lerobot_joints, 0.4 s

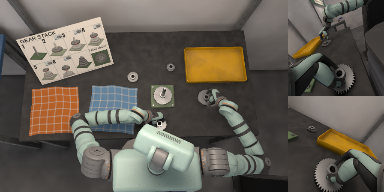R joints -4 58 -2 125 61 -65 67, 411 -323 24, 6 33 -94, 98 -17 1, 16, tips 14 18 104, 12 56 105, 5 37 60. L joints 46 33 -66 127 64 -71 57, 270 -53 24, -29 -18 -94, -50 87 -1, 16, tips 13 -18 104, 13 -56 106, 6 -37 60. Torso joints 226. Base. Camera 43 64 1399, 27 -3 -96, -3 -100 2
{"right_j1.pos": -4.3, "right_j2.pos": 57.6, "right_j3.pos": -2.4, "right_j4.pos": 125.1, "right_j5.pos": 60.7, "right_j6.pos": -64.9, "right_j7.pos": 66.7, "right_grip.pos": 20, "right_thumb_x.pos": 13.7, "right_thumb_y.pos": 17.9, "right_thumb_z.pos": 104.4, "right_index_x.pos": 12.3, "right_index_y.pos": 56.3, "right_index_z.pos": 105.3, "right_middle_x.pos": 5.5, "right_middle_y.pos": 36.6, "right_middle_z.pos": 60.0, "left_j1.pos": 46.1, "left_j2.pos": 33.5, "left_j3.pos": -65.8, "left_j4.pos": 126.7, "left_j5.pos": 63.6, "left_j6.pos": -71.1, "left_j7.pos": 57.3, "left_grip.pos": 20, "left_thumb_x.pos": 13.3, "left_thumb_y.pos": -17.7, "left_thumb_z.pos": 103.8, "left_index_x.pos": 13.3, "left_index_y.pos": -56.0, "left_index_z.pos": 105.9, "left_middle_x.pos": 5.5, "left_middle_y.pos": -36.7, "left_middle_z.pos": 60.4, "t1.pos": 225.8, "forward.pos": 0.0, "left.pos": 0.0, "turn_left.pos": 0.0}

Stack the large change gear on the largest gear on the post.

{"right_j1.pos": -4.4, "right_j2.pos": 58.2, "right_j3.pos": -2.1, "right_j4.pos": 125.7, "right_j5.pos": 61.3, "right_j6.pos": -65.5, "right_j7.pos": 67.3, "right_grip.pos": 1, "right_thumb_x.pos": 16.4, "right_thumb_y.pos": 52.0, "right_thumb_z.pos": 91.4, "right_index_x.pos": 18.4, "right_index_y.pos": 24.7, "right_index_z.pos": 90.6, "right_middle_x.pos": 5.5, "right_middle_y.pos": 36.6, "right_middle_z.pos": 56.8, "left_j1.pos": 50.0, "left_j2.pos": 35.0, "left_j3.pos": -63.8, "left_j4.pos": 129.3, "left_j5.pos": 68.3, "left_j6.pos": -74.5, "left_j7.pos": 61.7, "left_grip.pos": 1, "left_thumb_x.pos": 16.3, "left_thumb_y.pos": -48.2, "left_thumb_z.pos": 93.0, "left_index_x.pos": 19.8, "left_index_y.pos": -21.6, "left_index_z.pos": 88.1, "left_middle_x.pos": 5.6, "left_middle_y.pos": -36.7, "left_middle_z.pos": 56.1, "t1.pos": 225.7, "forward.pos": 0.0, "left.pos": -0.1, "turn_left.pos": 0.0}
